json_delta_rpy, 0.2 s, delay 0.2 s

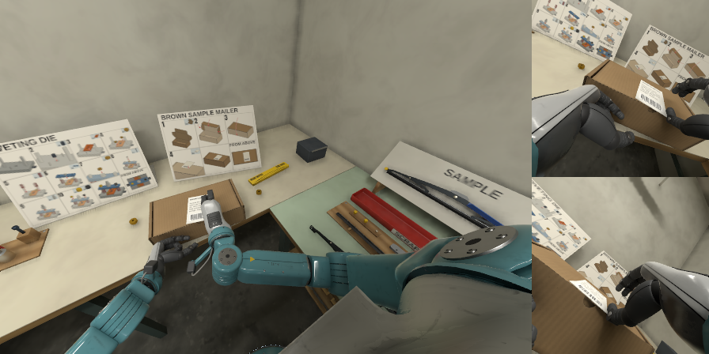R 543 -76 106, 76 -13 -64, 63 -11 77, 33, tips 19 30 119, 21 78 126, 4 79 125. L 496 20 50, 24 -87 -44, -93 -34 16, 17, tips 15 -25 124, 15 -69 125, 7 -43 74. Base. Head -31 42. Camera 136 -43 570, 64 -38 -67, -51 -86 0

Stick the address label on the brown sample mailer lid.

{"right": {"position": {"x": -1.0, "y": -0.3, "z": 9.7}, "rotation": {"roll": 0.3, "pitch": -0.1, "yaw": 0.1}, "grip": 0.71, "thumb": {"thumb_x": 0.2, "thumb_y": -1.1, "thumb_z": 0.1}, "index": {"index_x": 0.0, "index_y": 1.0, "index_z": 0.0}, "middle": {"middle_x": 0.5, "middle_y": 1.0, "middle_z": 0.0}}, "left": {"grip": 0.18}}
